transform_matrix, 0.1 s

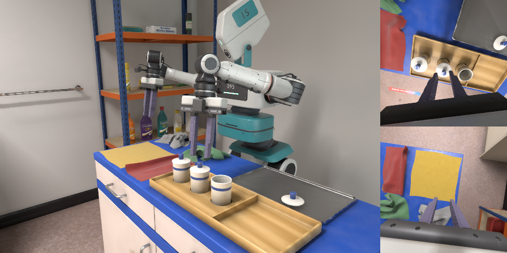R 497 -185 156, 17 0 -99, -1 -100 0, 40. L 616 333 131, 16 7 -99, -41 91 0, 36. Base. Camera 1114 934 404, -59 -77 -24, -79 61 -1
right matrix: 0.985 -0.010 0.171 0.497 -0.010 -1.000 0.002 -0.185 0.171 -0.003 -0.985 0.156; gripper: 0.040
left matrix: -0.897 -0.413 0.157 0.616 -0.407 0.911 0.066 0.333 -0.171 -0.005 -0.985 0.131; gripper: 0.036
base: 0.000 0.000 0.000

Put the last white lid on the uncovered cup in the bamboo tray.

left matrix: -0.898 -0.414 0.151 0.608 -0.408 0.910 0.070 0.340 -0.167 0.002 -0.986 0.135
